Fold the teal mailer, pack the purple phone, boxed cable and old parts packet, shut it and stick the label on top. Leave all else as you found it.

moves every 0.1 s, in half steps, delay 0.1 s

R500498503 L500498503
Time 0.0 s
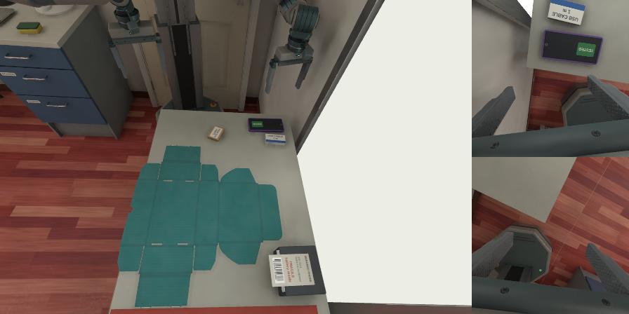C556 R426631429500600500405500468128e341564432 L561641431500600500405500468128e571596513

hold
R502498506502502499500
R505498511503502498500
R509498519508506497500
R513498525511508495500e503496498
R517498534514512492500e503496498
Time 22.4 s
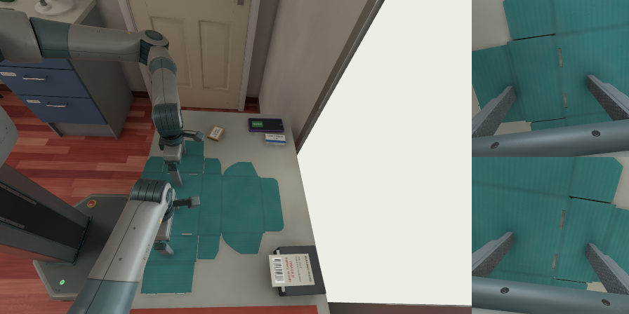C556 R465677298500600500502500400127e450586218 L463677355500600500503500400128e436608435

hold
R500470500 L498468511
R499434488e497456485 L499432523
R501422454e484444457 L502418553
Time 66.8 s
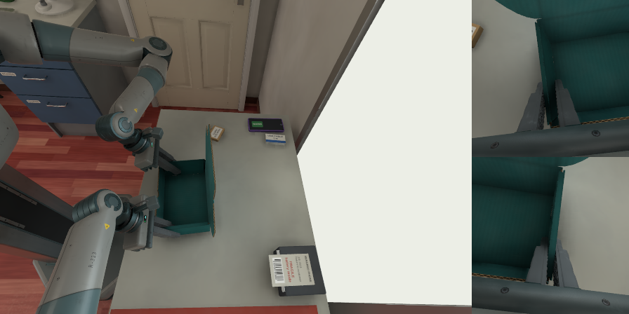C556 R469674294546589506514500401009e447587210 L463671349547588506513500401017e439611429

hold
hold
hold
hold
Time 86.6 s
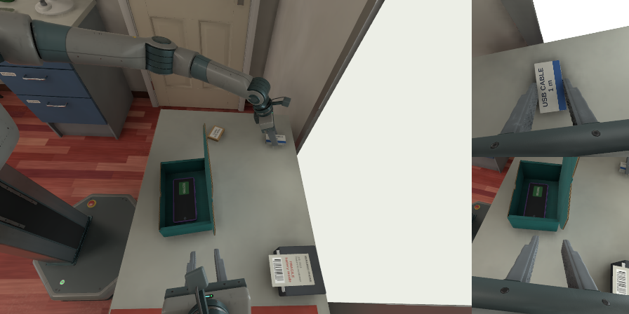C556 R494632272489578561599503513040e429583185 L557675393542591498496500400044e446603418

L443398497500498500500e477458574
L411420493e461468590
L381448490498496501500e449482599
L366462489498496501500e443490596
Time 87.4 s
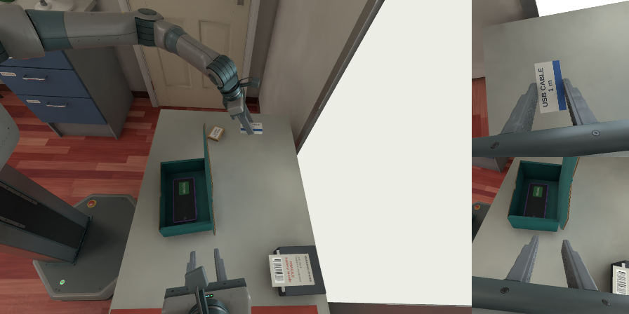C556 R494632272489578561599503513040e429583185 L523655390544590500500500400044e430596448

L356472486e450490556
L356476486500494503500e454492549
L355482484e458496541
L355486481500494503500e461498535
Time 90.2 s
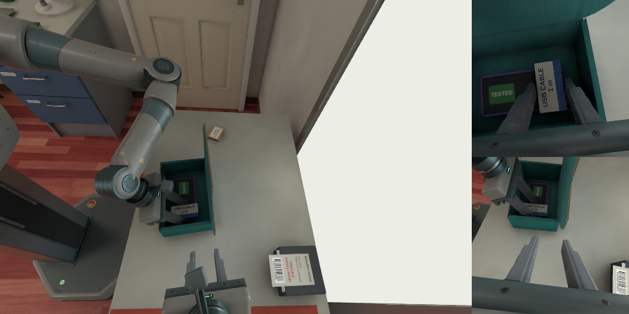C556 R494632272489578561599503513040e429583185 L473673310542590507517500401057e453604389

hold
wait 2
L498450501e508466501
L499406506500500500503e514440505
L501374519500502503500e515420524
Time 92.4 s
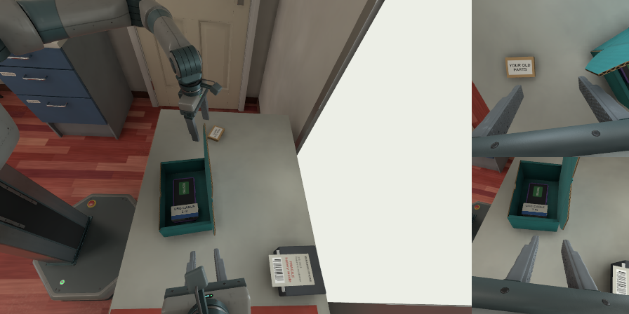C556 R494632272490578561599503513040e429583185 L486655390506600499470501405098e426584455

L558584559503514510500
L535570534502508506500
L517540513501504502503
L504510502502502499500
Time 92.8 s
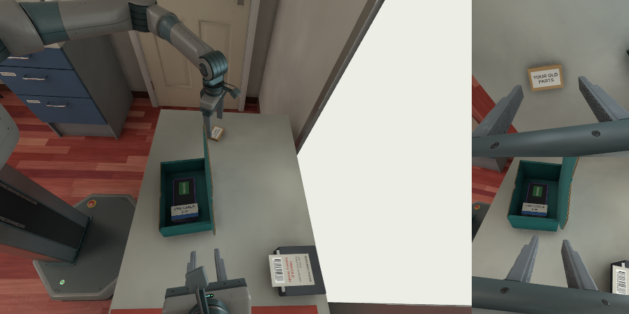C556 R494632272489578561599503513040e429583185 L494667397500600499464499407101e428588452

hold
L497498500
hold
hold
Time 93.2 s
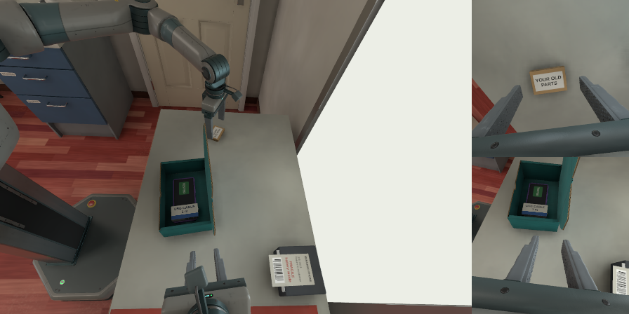C556 R494632272489578561599503513040e429583185 L494667397501600500463500407101e428589452

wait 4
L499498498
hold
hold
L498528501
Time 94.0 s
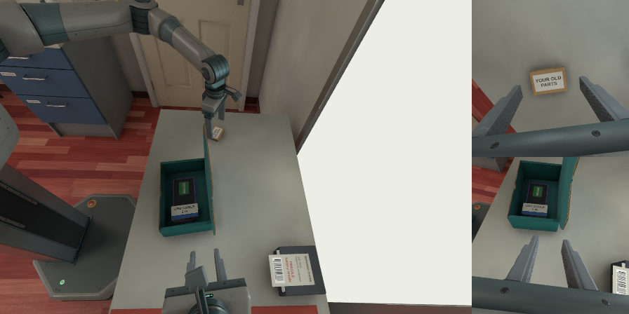C556 R494632272489578561599503513040e429583185 L494667397501600500463500407101e428589452

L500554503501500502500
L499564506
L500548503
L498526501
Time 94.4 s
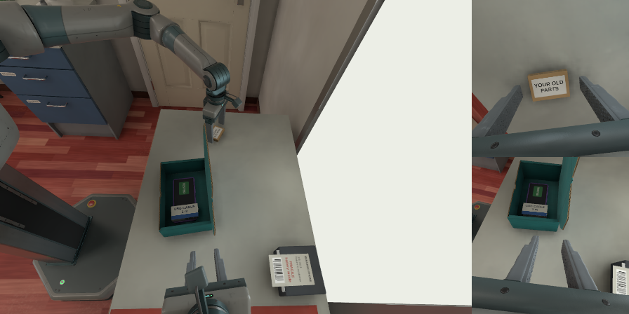C556 R494632272489578561599503513040e429583185 L494676398500600500463500407101e429593450

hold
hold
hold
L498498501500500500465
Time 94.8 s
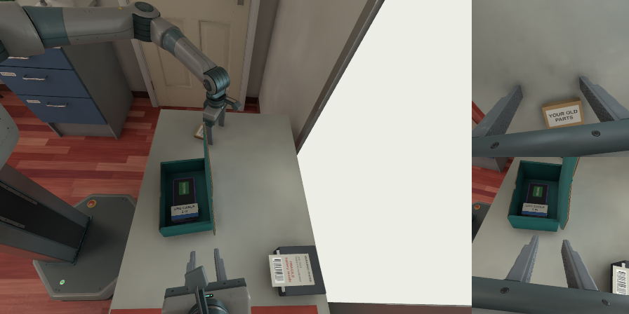C556 R494632272489578561599503513040e429583185 L494677398500600500463500407101e429594450

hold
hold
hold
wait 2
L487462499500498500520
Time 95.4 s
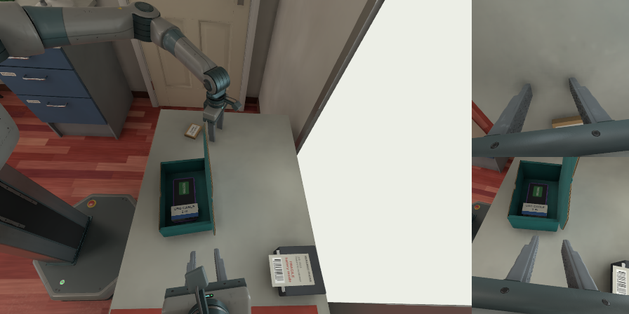C556 R494632272489578561599503513040e429583185 L494677398500600500463500407066e429594450

L471430501500498500527e488462521
L438426503
L404452508500498500507
L380480508
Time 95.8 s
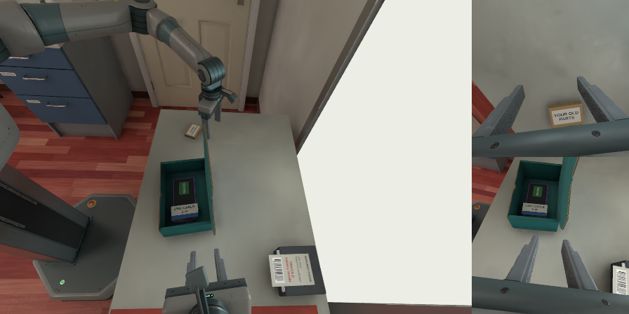C556 R494632272489578561599503513040e429583185 L486668398500600500464500407100e424588456

L381492510500498500500
L413496506
L452498502
hold
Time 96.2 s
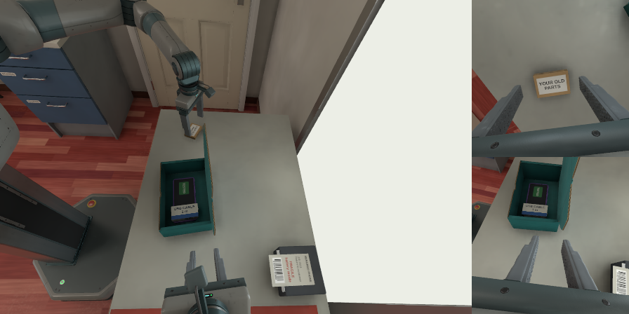C556 R494632272489578561599503513040e429583185 L471666399501600500465501406100e415588464

hold
hold
hold
L496530501498498501500
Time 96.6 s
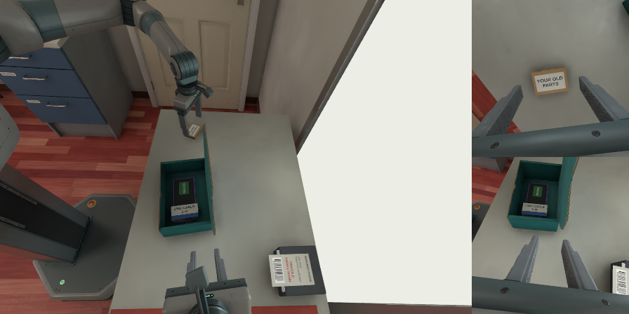C556 R494632272489578561599503513040e429583185 L470667399500600500465500406100e415588464

L494558502
L494568502
L497550502500498500500e506520491
L497526500e507508493
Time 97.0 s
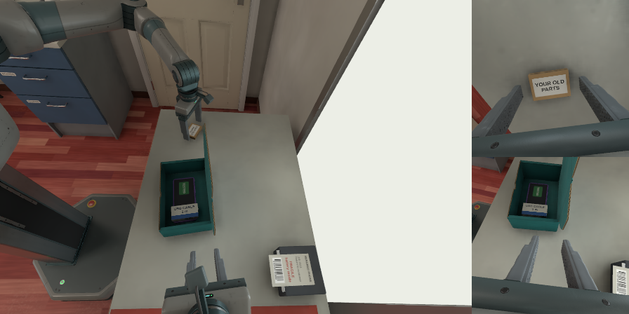C556 R494632272489578561599503513040e429583185 L470677400499600500466500406100e415593463

hold
hold
hold
L498498501500500500466
hold
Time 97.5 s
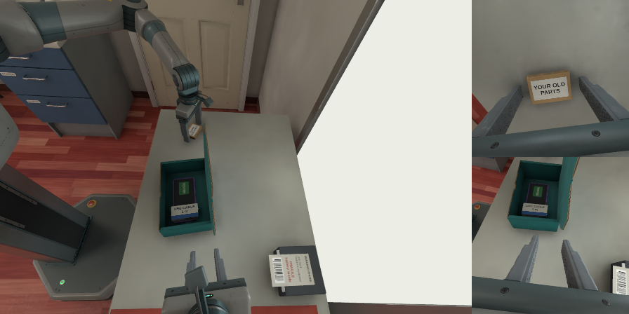C556 R494632272489578561599503513040e429583185 L470677400499600500466500406096e415593463

hold
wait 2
L499498498499500498496
hold
hold
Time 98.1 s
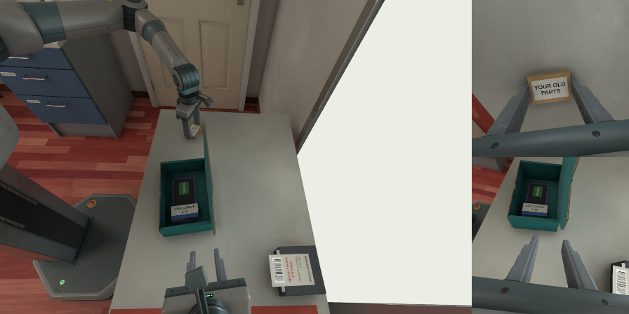C556 R494632272489578561599503513040e429583185 L470677400499600500466500406069e415593463

L497498500500500500500
hold
hold
L498452494500500500505
L498408484500498500500
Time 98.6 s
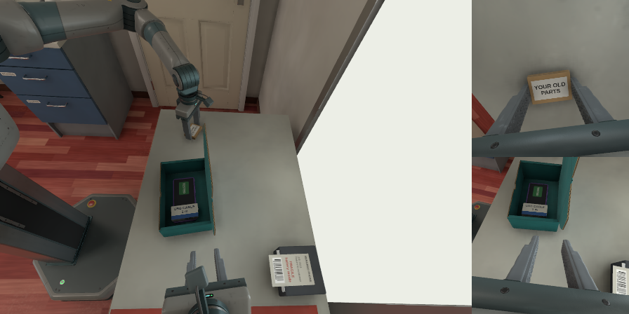C556 R494632272489578561599503513040e429583185 L470676399499600500466499406069e415592463

L499390451500490500500
L498404415500480500500
L497430384501474502500e576478438
L498444368500470500500e586484420
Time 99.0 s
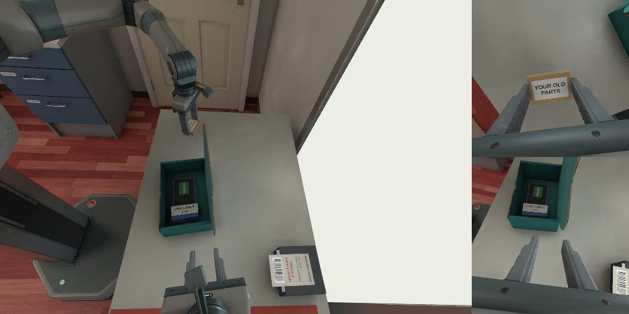C556 R494632272489579561599503513040e429583185 L470660388500600500475500403068e422587459

L498456361500470500500e589484411
L496464359500468500500
L496474359500468500500
L495480358498468501500
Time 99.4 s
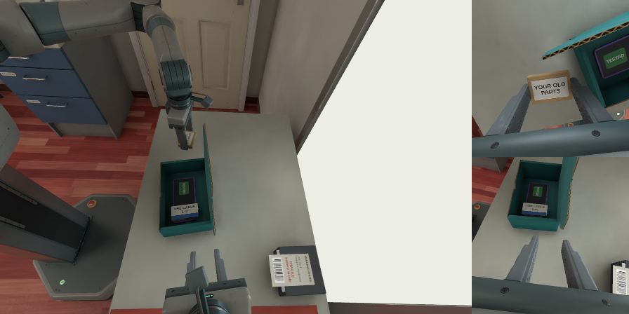C556 R494632272489578561599503513040e429583185 L469653362500600501496500400068e436584443

L497488356497470500500
L496498359497470500500
L497522376499474498500
L496552399499478498500e538534406
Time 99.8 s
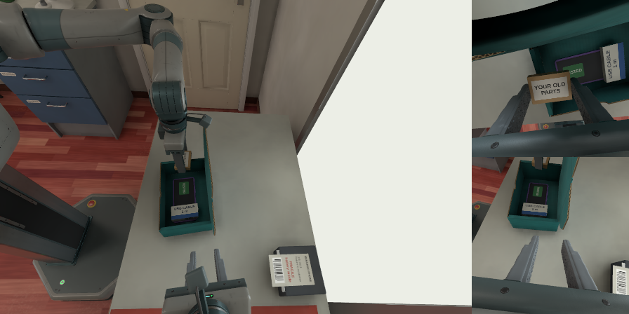C556 R494632272489578561599503513040e429583185 L469653341499600500511500401068e447586424

L496590436499486498500e519552437
L498612470
L498600494
L498570501
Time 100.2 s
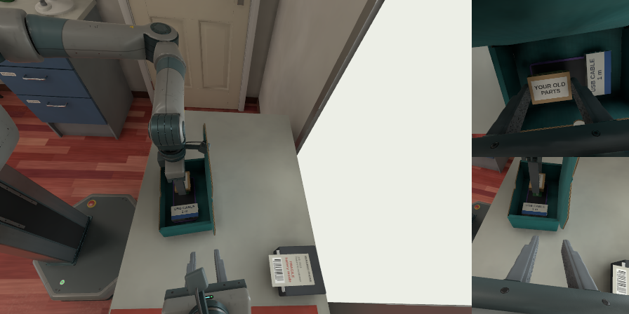C556 R494632272489578561599503513040e429583185 L469670333500600500517500401068e449596416

L497534502
L498512501500500500513
L498502501
hold
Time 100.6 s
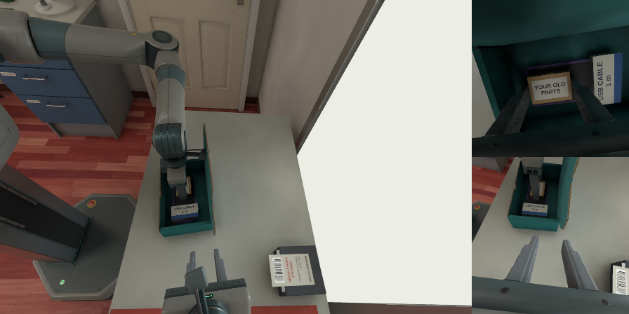C556 R494632272489578561599503513040e429583185 L469674333500600500517500401081e449598415

hold
L497490502
L497452502
L498406504
L499374508499506498500
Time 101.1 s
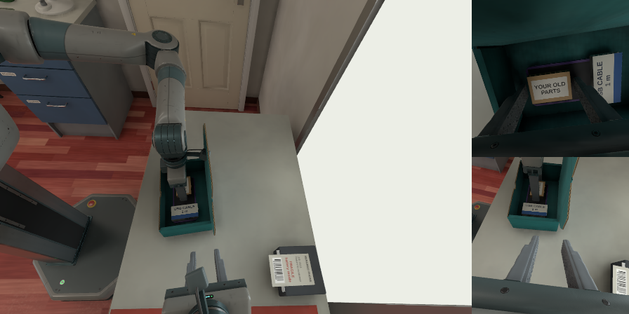C556 R494632272489578561599503513040e429583185 L469671333500600500517500401081e449595416

L500366520499514498496e504420519
L500382547498538497500e488428551
L500400574494560495496e471438576
L499414597493578493496
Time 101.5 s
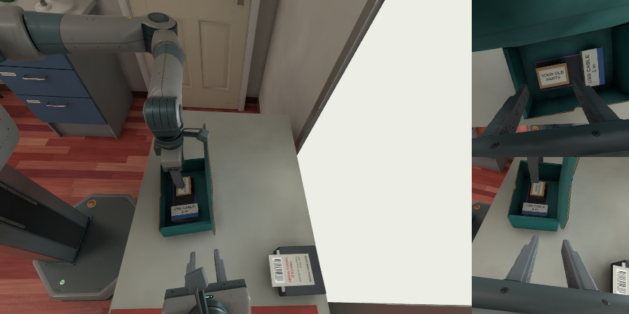C556 R494632272489578561599503513040e429583185 L469650337501600499505499400076e448583423

L499420604493584493496
L499420607494586492496
L501422603493588490496
L509426600493588490496
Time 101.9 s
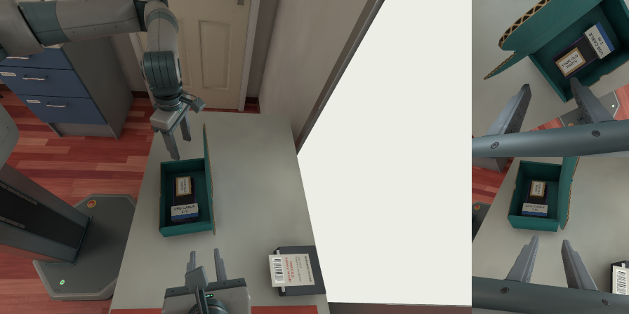C556 R494632272489578561599503513040e429583185 L470636354504600493458495410068e438576441

L519436595493588493496
L536446587494586492496
L555456579493586490496
L573470570493586490496
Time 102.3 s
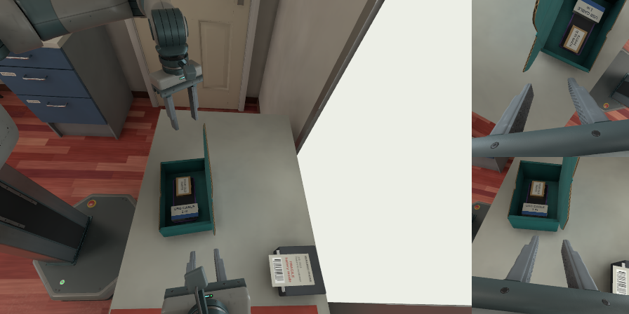C556 R494632272489578561599503513040e429583185 L474626370503599486419494442060e429574452

L584480560493582490496e502500496
L564490540495560494496
L536496519498532494496
L511498505500512497496
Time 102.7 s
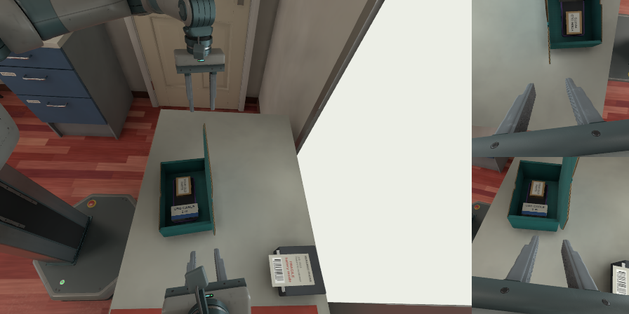C556 R494632272489578561599503513040e429584185 L486623379500598481402496481052e429574452

L500498500500502497496
L497498500502500499496
L497498500500500500496
L497498500500500500496
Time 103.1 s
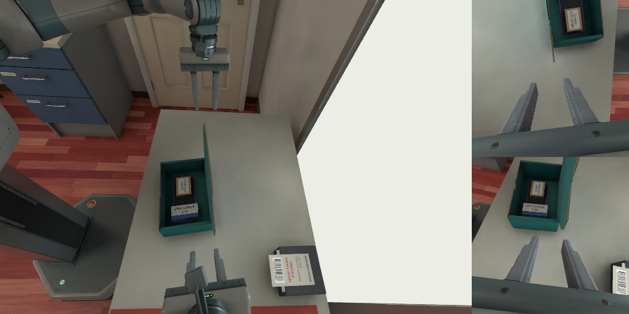C556 R494632272489578561599503513040e429583185 L487623379500598481401497483044e429574452

L497498500500500500496 B496499500
B483497500
B467494500
L489492498 B456492500
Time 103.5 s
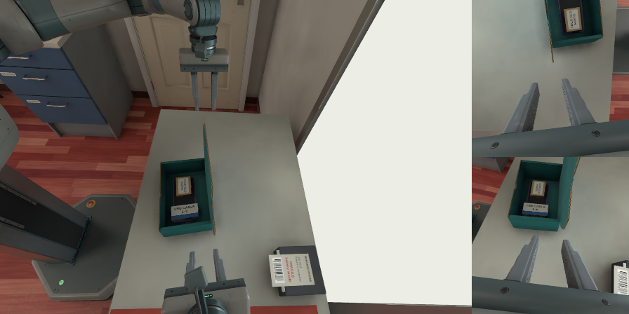C556 R489633271489578561599504513040e423583184 L482624378499598481401496483040e422574451

B455492500
B464494500
B480497500
hold
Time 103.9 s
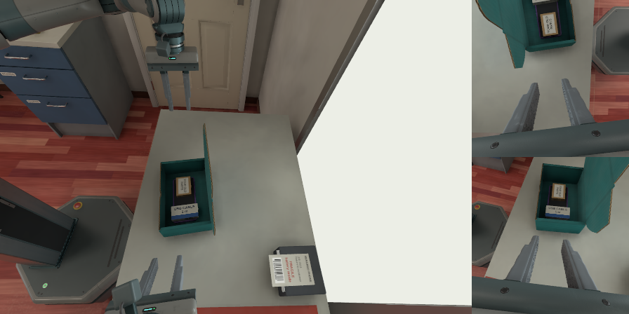C556 R471631267490578561599502513040e408584181 L463621375501598481401498483040e408574448

hold
L502502503
hold
hold
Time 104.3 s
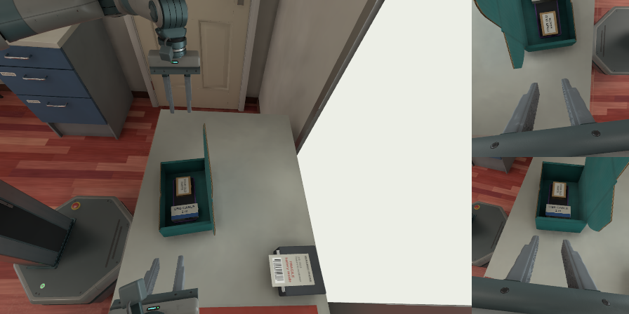C556 R475633268489578561599504513040e409584181 L468624375500598481401496483040e408574448

hold
hold
hold
hold
